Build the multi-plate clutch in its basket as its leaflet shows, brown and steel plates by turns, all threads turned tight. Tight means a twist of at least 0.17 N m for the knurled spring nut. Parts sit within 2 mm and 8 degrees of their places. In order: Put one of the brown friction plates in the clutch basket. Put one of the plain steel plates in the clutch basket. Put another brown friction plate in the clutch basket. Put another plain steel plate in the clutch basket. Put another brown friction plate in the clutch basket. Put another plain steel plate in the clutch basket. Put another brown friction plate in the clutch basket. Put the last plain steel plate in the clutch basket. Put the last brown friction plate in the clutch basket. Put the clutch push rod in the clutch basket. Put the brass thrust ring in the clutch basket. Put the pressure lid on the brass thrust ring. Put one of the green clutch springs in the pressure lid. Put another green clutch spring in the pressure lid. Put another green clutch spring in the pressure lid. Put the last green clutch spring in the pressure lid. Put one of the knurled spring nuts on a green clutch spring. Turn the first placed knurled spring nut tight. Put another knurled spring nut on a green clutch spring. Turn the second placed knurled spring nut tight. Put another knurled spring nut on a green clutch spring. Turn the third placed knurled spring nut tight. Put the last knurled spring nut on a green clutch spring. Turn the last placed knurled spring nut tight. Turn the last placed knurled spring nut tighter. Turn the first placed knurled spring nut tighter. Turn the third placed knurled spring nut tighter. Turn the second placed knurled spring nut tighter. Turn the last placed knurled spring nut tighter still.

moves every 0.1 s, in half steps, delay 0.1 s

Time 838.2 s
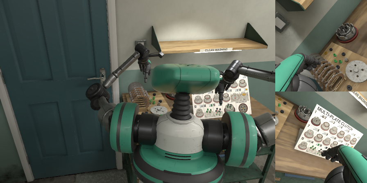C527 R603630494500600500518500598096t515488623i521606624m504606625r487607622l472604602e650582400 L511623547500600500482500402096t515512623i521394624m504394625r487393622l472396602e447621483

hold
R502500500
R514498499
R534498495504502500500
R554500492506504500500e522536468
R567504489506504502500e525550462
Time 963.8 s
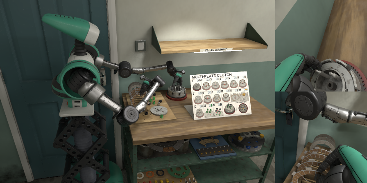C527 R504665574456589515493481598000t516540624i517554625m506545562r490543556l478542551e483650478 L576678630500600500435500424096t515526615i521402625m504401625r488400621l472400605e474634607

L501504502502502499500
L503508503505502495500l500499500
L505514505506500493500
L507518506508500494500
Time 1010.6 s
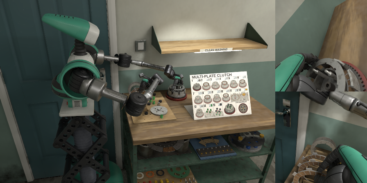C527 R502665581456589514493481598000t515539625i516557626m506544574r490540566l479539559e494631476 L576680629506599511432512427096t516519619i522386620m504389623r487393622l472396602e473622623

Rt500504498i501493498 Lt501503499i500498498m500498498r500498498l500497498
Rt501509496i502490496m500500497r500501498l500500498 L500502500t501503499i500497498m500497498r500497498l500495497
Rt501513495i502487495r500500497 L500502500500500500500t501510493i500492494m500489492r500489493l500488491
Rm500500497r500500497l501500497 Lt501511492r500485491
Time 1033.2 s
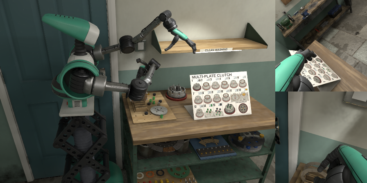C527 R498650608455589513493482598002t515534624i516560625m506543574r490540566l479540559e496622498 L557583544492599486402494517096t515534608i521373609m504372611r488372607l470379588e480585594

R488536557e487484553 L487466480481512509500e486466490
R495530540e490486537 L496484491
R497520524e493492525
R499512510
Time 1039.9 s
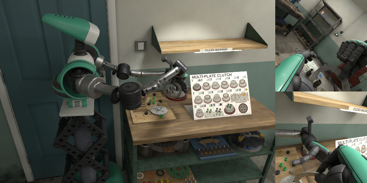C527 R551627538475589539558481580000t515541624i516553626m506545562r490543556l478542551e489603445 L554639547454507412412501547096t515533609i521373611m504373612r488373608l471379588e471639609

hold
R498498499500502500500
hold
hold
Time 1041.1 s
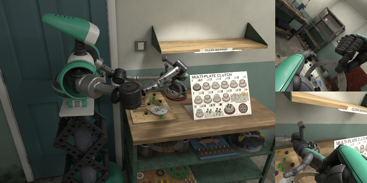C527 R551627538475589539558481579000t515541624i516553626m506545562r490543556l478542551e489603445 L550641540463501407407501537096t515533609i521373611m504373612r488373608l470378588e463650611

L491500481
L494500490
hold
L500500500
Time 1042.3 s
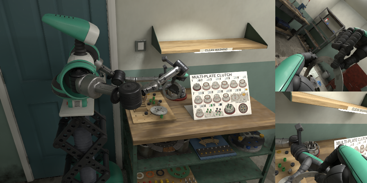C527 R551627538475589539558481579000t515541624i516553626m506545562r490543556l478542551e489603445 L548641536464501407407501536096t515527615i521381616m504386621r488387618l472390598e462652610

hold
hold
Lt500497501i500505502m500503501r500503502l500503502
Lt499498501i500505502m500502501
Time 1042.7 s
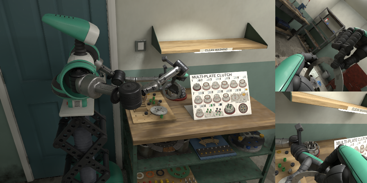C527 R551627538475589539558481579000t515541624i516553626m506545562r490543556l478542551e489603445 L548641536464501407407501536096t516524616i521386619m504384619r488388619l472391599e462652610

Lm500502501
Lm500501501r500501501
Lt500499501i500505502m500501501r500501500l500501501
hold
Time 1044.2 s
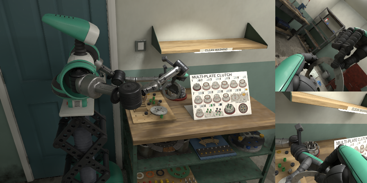C527 R551627538475589539558481579000t515541624i516553626m506545562r490543556l478542551e489603445 L548641536464501407407501536096t515521618i521386620m504388621r488392621l472394601e462652610

Lt502503498i500499498m500497498r500497498l500496497
Lt502503498i500498498m500496498r500496498
Lt499508494i500491493m500490493r500489493l500488491
Lt496510491i500488491m500489492r500485489l498485487
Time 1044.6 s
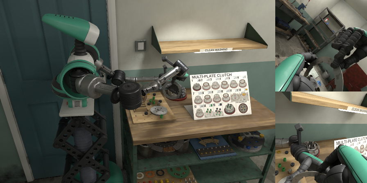C527 R551627538475589539558481579000t515541624i516553626m506545562r490543556l478542551e489603445 L548641536464501407407501536096t517525616i521384617m504384619r488389619l472393601e462652610

Lt499506494i500492494r500488491
Li500497498r500493495
Ll499497497
Lt501499501
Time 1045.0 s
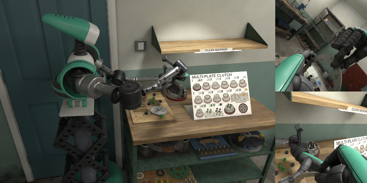C527 R551627538475589539558481579000t515541624i516553626m506545562r490543556l478542551e489603445 L548641536464501407407501536096t515534608i521374610m504374612r488374608l471379589e462652610

hold
L501500502
L505498512
L509498527
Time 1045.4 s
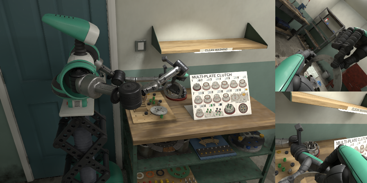C527 R551627538475589539558481579000t515541624i516553626m506545562r490543556l478542551e489603445 L548642536464501407407501536096t515533609i521374610m504373611r488373608l470378587e462652610

L513498535
L512498532
L509498521
L504500509
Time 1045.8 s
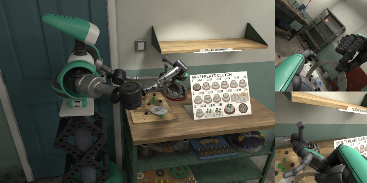C527 R551627538475589539558481579000t515541624i516553626m506545562r490543556l478542551e489603445 L551641542464501407407501536096t516533609i521374610m504373611r488373608l470378587e463650611

hold
hold
hold
L496500493496498501500
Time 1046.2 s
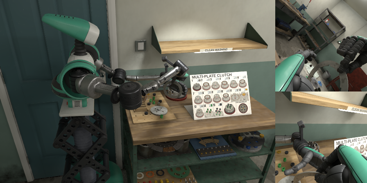C527 R551627538475589539558481579000t515541624i516553626m506545562r490543556l478542551e489603445 L551641543464501407407501536096t516533609i521374610m504373611r488373608l470378587e463649612

L492498483493498502500
L489500472494498500500
L486498467496498499500
L486500469
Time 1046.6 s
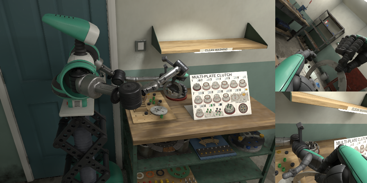C527 R551627538475589539558481579000t515541624i516553626m506545562r490543556l478542551e489603445 L550641541465498407406502535096t516533609i521374610m504373611r488373608l470378587e462651610

L489500478
L495500488
hold
hold
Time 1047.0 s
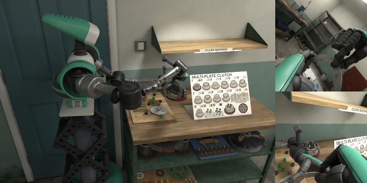C527 R551627538475589539558481579000t515541624i516553626m506545562r490543556l478542551e489603445 L548641535465497406406502535096t516533609i521374610m504373611r488373608l470378587e460653609

Lt499500501
Lt499499502i500502502m500503502r500503502l501503503
Lt500493506i500508507m500508507r500509507l502508508
Lt500489508i500512509m500511509r500512509l502510510
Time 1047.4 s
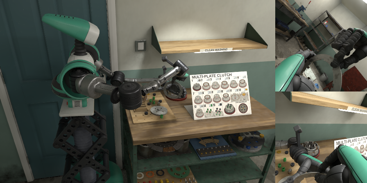C527 R551627538475589539558481579000t515541624i516553626m506545562r490543556l478542551e489603445 L548641535465497406406502535096t515533610i521374610m504374612r488374608l470379588e460653609

Lt500493505i500506504m500512508r500512508l501510508
Lt500502498i500501500m500499498r500503502l500502502
L498498499t500501498i500502500m500496496
hold
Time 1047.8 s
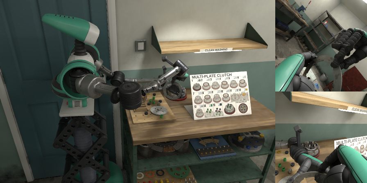C527 R551627538475589539558481579000t515541624i516553626m506545562r490543556l478542551e489603445 L548641535465497406406502535096t515527615i521380616m504385620r488386618l472391599e460653609

Lt500496502i500503502m500501500r500501501l500501500
Li500503502m500501501
Li500503502m500502501r500502501
Lt500497502i500504503m500502502r500503501l500501501
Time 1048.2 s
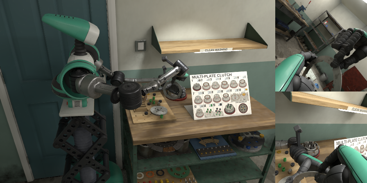C527 R551627538475589539558481579000t515541624i516553626m506545562r490543556l478542551e489603445 L548641535465497406406502535096t515526615i521382616m504382617r488385617l472390597e460653609

hold
Lt500497502i500505503m500502502r500503502l500502502
Lt500497502i500506503m500503502r500503502l500503503
Lt500496502i500506503m500504502r500503502
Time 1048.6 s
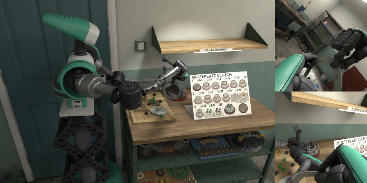C527 R551627538475589539558481579000t515541624i516553626m506545562r490543556l478542551e489603445 L548641535465497406406502535096t515523617i521383618m504384619r488388619l472391599e460653609

Li500506503r500503502l500503502
Lt499496502m500503502l500502501
Lt499497501i501506503
Lr500502500
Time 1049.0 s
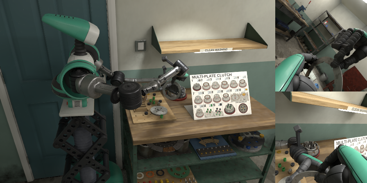C527 R551627538475589539558481579000t516541624i516553626m506545562r490543556l478542551e489603445 L548641535465497406406502535096t515520618i521385619m504388622r488392621l472396602e460653609

hold
Lt500499500i500505502r500502501
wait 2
Lt499498501i499505502r500503501
Lt499496502i499506502m500501500
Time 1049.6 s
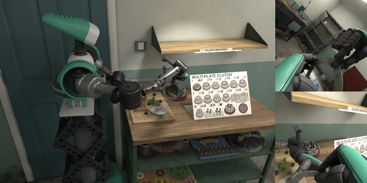C527 R551627538475589539558481579000t516541624i516553626m506545562r490543556l478542551e489603445 L548641535465497406406502535096t515519618i522386620m504389623r488393622l473398604e460653609

hold
Lt499495502i500507503m500503501r500503501l499498499
Lr500504501
hold
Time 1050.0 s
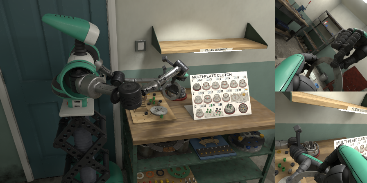C527 R551627538475589539558481579000t516541624i516553626m506545562r490543556l478542551e489603445 L548641535465497406406502535096t515518619i521386620m504389623r487393622l473398604e460653609

Lm500503501
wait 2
Rt501506498i501494498
Rt501500500i500499500
Rt500499500i500501500
Rt500499500i500501500
Rt500498500i500502500
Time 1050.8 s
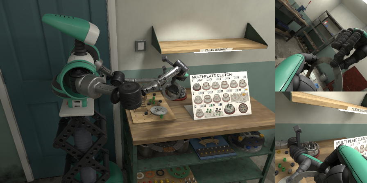C527 R551626538475589539558481579000t516539625i516554626m506545562r490543556l478542551e489603445 L548641535465497406406502535096t515518619i521386620m504390623r487394622l472397603e460653609

Rt500498500i499503500
Rt500492499i499508499m500499504r500498503l500499503
Rt500489499i499509499r500497504
Rm500499508r500498507l501498506
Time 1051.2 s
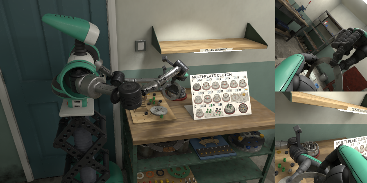C527 R551626538475589539558481579001t515535625i516558626m506545563r490543557l478541551e489603445 L548641535465497406406502535096t515518619i521386620m504390623r487394622l472397603e460653609

R500500500t500498500m500500505
Rm500501504r500500504l500500503
Rm500500502r500500502l500500502
Ri500499500m500500502r500500502
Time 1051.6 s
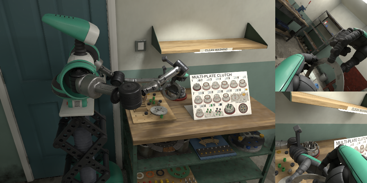C527 R551627538475589539558481579011t515528624i515565625m507544570r490540563l479539557e489603445 L548641535465497406406502535096t515518619i522386620m504390623r487394622l472397603e460653609

Rm500500502
Rl501500501
R499494502t499504500i500496500m500499502
R499486502
R501474502t500504500i500496500
R501458504t501503499i501496499
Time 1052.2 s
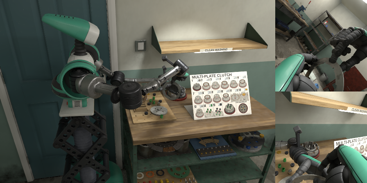C527 R551625538475589539558481579006t515532624i515562625m507543574r490540566l479539559e489602445 L548641535465497406406502535096t515518619i522386620m504390623r487394622l472397603e460653609

R498450501500498500500t501508498i501492498m500500497r500500498l500500498
R490452497500496500500t501511497i502489497r500500497
R474464482500490500500i501492497m500500497r500500497l500500497 L499500502
R446482462500482500500t499495502i499505502m499500502r500500502l500500502e477496464 L501500504
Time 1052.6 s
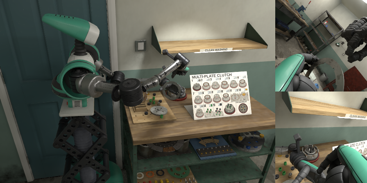C527 R551617539475589539557481580000t515537623i516555624m507543573r490540565l479539558e490599446 L548641535465497406406502535096t515518619i522386620m504390623r487394622l472397603e460653609

R424498444500474500500i499508502r500500502l500500502e464504449 L506500514
R410506434500468500500t500494502m500500502r500500502e456512442 L514502531
R407514437501466502500m500500501r500500501l500500501e455516446 L524506548i499506503m501504501r502504501
R411522453501466502500 L530510562502500501500
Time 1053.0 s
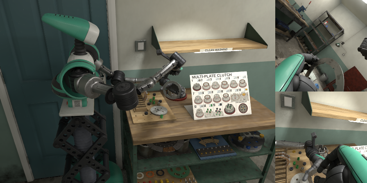C527 R536615528470589534543481588001t515535624i516559625m506543574r490540565l479539559e483600437 L549642539465497406406502535096t515518619i522386620m504390623r487394622l472397603e461652609

R423534487499468502500 L533518559512498503500
R438550530499470502500 L531534546529496508500
R448562567499470502500 L524552532544494512500
R456568585499472502500 L523566521558492516500
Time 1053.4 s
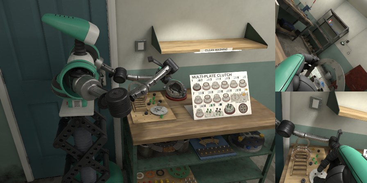C527 R520622525463589527522481596002t515534625i516560625m506543574r490540566l479539560e478604432 L556646550466505406406497534096t515518619i522386621m504390623r488393622l472397603e465646612

R458570590500474500500e544520552 L522572510566490518500e520458526
R460570591500476500500 L521574506568490517500
R462562583500478500500 L521574506568490517500
R466554569500480500500 L521574506568490517500
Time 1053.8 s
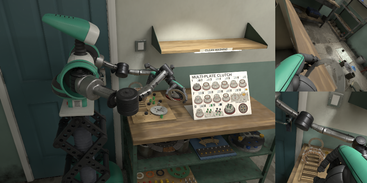C527 R511636543458589518504481598002t515534625i516560625m506543574r490540566l479539560e487609442 L561663553469541414406472520096t515518619i522386621m504390623r488393622l472397603e469638617

R476538547502486499500 L519558514567486514500
R487520523 L516534525564478507500
R496506507 L509500542561468498500
R498500501500500500500 L502470554555460488500
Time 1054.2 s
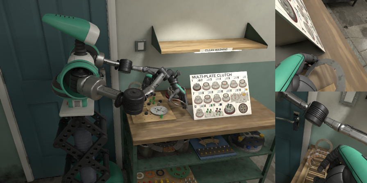C527 R506645553456589514493481598002t515534625i516560625m506543574r490540566l479539560e491613451 L565676557471573438409459493096t515518619i521386621m504390623r488393622l472397603e475629612

L496454565552456483500e496456553
R499498502 L498448568550454483500
L498448568550454483500
L498448566552454483500
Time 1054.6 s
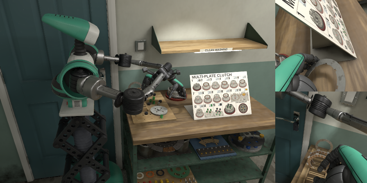C527 R506645554456589514493481598002t515534625i516560625m506543574r490540566l479539560e492613451 L566670571495594466415478452096t515518619i521387621m504390623r488393622l472397603e474621622

L500452566550456485500
L504458569546460486500
L509476579536470491500
L516500594523484500500e501490504
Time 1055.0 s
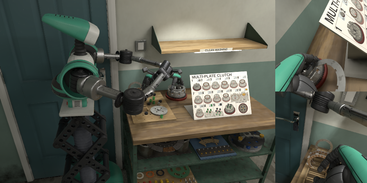C527 R506645554456588514493481598002t515534625i516560625m506543574r490540566l479539560e492613452 L567660587512599502434509426096t515518619i521387621m504390623r488393622l472397603e476614620

L522520606510496507500e492496521
L527530613503502511500e490502522
L527536613501506513500e491506518
L526536607499508512500
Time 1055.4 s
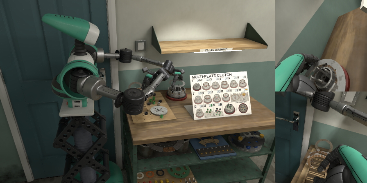C527 R506645554456589514493481598002t515534625i516560625m506543574r490540566l479539560e492613451 L571663609509599513438516423096t515518619i521387621m504390623r488393622l472397603e475613623

L521540589497506510500
L514542560498504506500
L508546531499502504500
L502546509
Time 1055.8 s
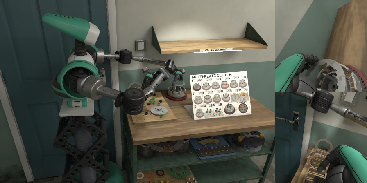C527 R506645554456589514493481598002t515534625i516560625m506543574r490540566l479539560e492613451 L576671627502599512434510425096t515518619i521387621m504390623r488393622l472397603e475616623

L501540498
L499530498
L498516499
L500504500
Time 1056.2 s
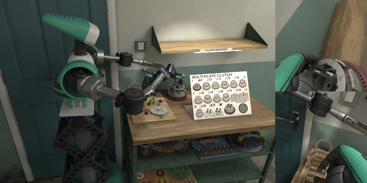C527 R506645554456589514493481598002t515534625i516560625m506543574r490540566l479539560e492613451 L576679629501599511434509426096t515518619i521387621m504390623r488393622l472397603e475619620

hold
hold
hold
hold
Le497514497
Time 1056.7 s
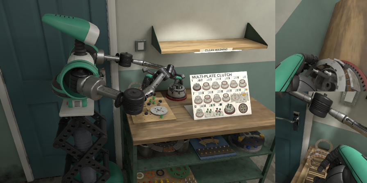C527 R506645554456589514493481598002t515534625i516560625m506543574r490540566l479539560e492613451 L576680629501599511434509426096t515518619i521387621m504390623r488393622l472397603e475620620

Le495526495
Le494530492
Le494528492
Le494528490
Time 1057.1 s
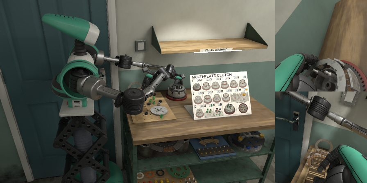C527 R506645554456589514493481598002t515534625i516560625m506543574r490540566l479539560e492613451 L576680629501599511434509426096t515518619i521387621m504390623r488393622l472397603e475624619

Le496528486
Le496526484
Le497524482
Le497524481
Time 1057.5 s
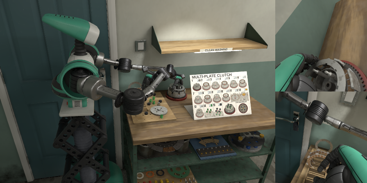C527 R506645554456589514493481598002t515534625i516560625m506543574r490540566l479539560e492613451 L576680629501599511434509426096t515518619i521387621m504390623r488393622l472397603e474629616

Le498522479
hold
hold
hold
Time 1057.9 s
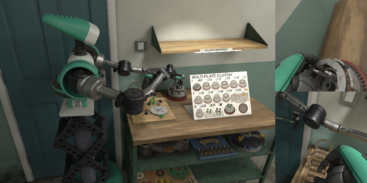C527 R506645554456589514493481598002t515534625i516560625m506543574r490540566l479539560e492613451 L576680629501599511434509426096t515518619i521387621m504390623r488393622l472397603e473633613

L500498500499500496500
L498498499498500493500
L498500499495500488500
L498500499494500486500
L498500501493500488500
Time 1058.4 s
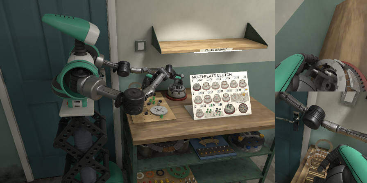C527 R506645554456589514493481598002t515534625i516560625m506543574r490540566l479539560e492613451 L576680629506599510434511426096t515518619i521387621m504390623r488393622l472397603e471636615

L498500499494502492500
L498500499497502495500
hold
hold
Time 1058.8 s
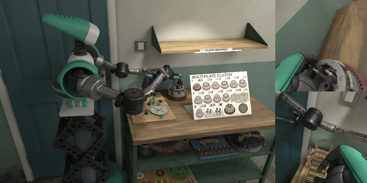C527 R506645554456589514493481598002t515534625i516560625m506543574r490540566l479539560e492613451 L576681628512599506434513426096t515518619i521387621m504390623r488393622l472397603e468639618

Lt499497501i499504502m500503501r500503501
L502498501498498501500t500499500i500501500m500501500r500501500
L502500501t500501500i500500499m500500499r500499500
L500500500500500500500t500501499i500498499m500499499r500499499
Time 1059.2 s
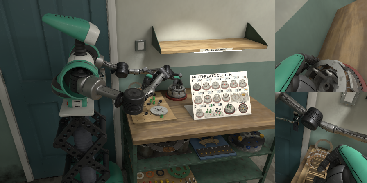C527 R506645554456589514493481598002t515534625i516560625m506543574r490540566l479539560e492613451 L576681629512599505435512425096t516519619i521388621m504389623r487393622l472397603e468639618

Lt499502499i500493496m500498499r500498499l500498499
Lt499502499i500494496m500498499r500498498l500497498
L500500500t500506496i500492494m500493495r500493496l501496497
Lt500510494i500489491m500490492r501490493l500486489
